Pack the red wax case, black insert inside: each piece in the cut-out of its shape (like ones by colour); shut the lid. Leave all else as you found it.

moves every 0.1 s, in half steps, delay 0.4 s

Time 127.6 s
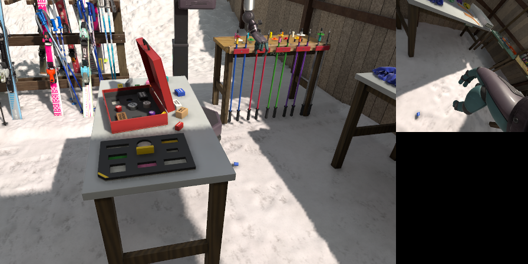C532 R604632710500600500571500429045t515517625i524576625m506577625r490540566l478539559e583503767

R498500501
R498506501e500508500
R499512502e500514500
R499522502e500524500
R499530502e500532500
R498540499e500542500
R498548501e500550500
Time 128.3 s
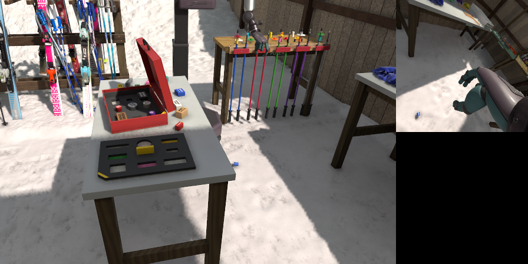C532 R605633710500600500571500429045t515517625i524576625m506577625r490540566l478539559e583503767

R498556499e502558501
R498564501e504566499
R498564501e504566499
R498560501e502562501
R498560501e502562501
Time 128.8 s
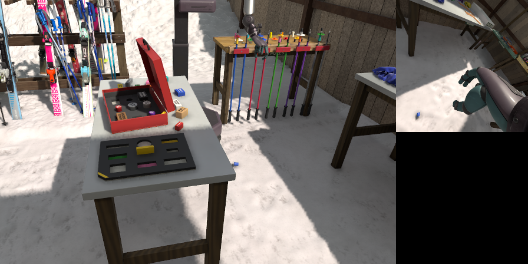C532 R605638710500600500571500429045t515517625i524576625m506577625r490540566l478539559e583509767

R498558501e500560500
R498558501e500560500
R498558501e500560500
R498558499e500560500
R498556501e500558500
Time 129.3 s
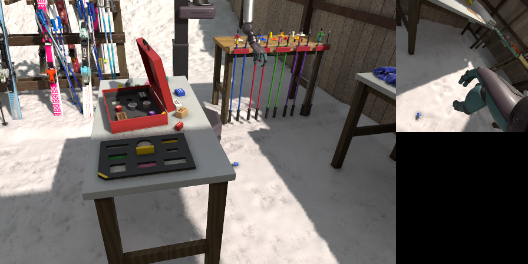C532 R605651710500600500571500429045t515517625i524576625m506577625r490540566l478539559e584521767

R498554499e500556500
R498554501e500556500
R498554501e500556500
R498554501e500556500
R499554502e500556500
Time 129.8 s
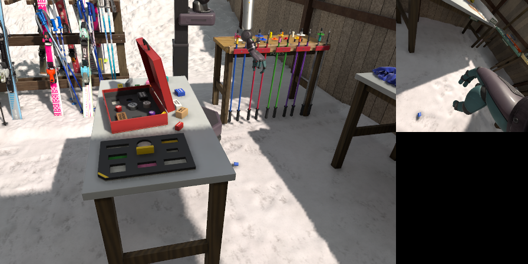C532 R605662710500600500571500429045t515517625i524576625m506577625r490540566l478539559e584532767

R500554500e500556500
R500554500e500558500
R498556499e500558500
R498556501e499558502
R498558501e500562500
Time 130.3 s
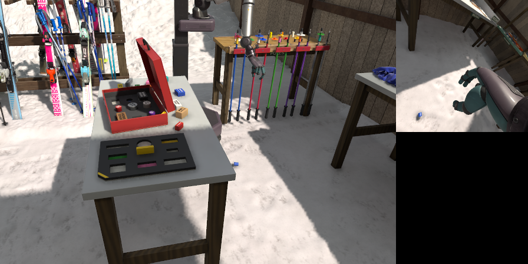C532 R605673710500600500571500429045t515517625i524576625m506577625r490540566l478539559e584543767

R498558501e499560502
R498562501e500564500
R498564501e500564500
R499564502e502566501
R500562500e502564501
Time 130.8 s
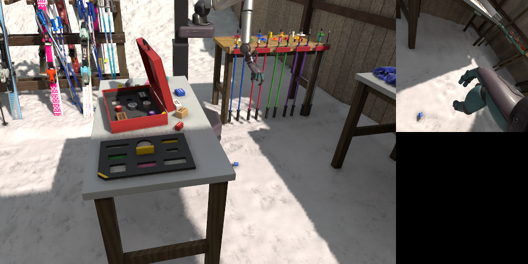C532 R605683710500600500571500429045t515517625i524576625m506577625r490540566l478539559e584553767

R500558500e500560500
R498558499e500560500
R498558501e500560500
R498556501e500558500
R498556501e500558500
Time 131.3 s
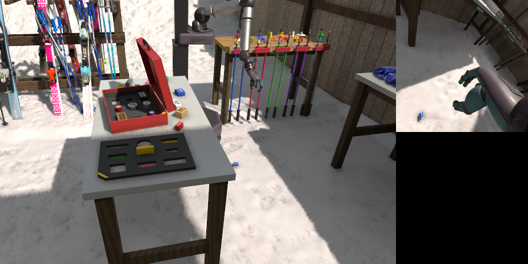C532 R605695710500600500571500429045t515517625i524576625m506577625r490540566l478539559e584565767

R499554502e500556500
R500554500e500556500
R500554500e500556500
R498554499e500556500
R498554501e500556500
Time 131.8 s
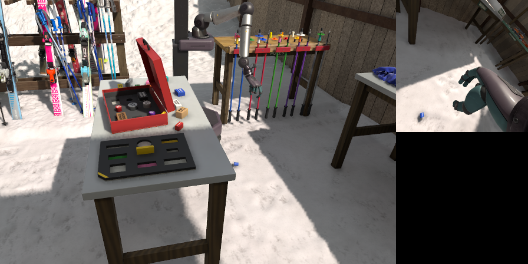C532 R605706710500600500571500429045t515517625i524576625m506577625r490540566l478539559e584576767

R498552501e499556502
R498556501e499558502
R500558500e499560502
R500556500e498558499
R500550500e498552501
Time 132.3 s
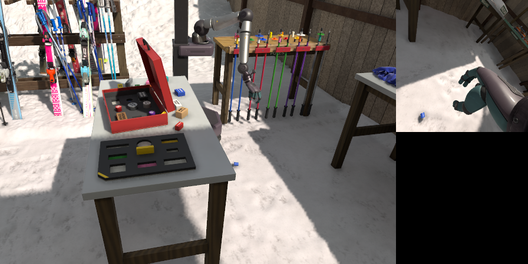C532 R605717710500600500571500429045t515517625i524576625m506577625r490540566l478539559e584587767

R498542501e498544501
R498532501e498534501
R498522501
R500512500
hold
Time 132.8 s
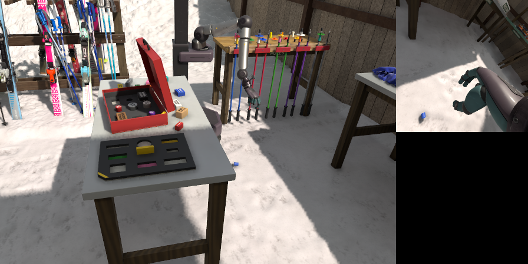C532 R605728710500600500571500429045t515517625i524576625m506577625r490540566l478539559e583598767

hold
hold
hold
hold
R498502501e500504500
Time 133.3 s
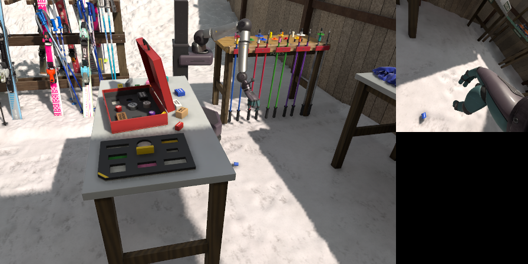C532 R605732710500600500571500429045t515517625i524576625m506577625r490540566l478539559e583602767

R498508501e500510500
R498516501e500518500
R500524500e500526500
R500532500e500536500
R500542500e500544500
R498550499e500552500
R498560501e502560501
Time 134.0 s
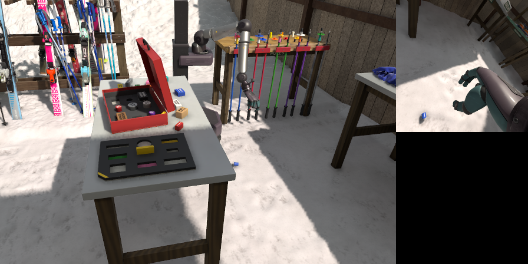C532 R605733710500600500571500429045t515517625i524576625m506577625r490540566l478539559e583603767

R498568501e504568499
R499564502e504566499
R500560500e502560501
R500558500e502560501
R498558499e500560500
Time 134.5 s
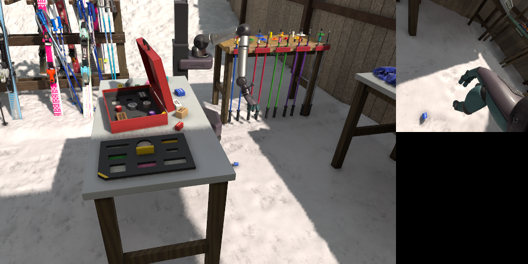C532 R605741710500600500571500429045t515517625i524576625m506577625r490540566l478539559e583611767

R498558499e500560500
R499558502e500560500
R499556502e500556500
R499554502e500556500
R498552499e499554502
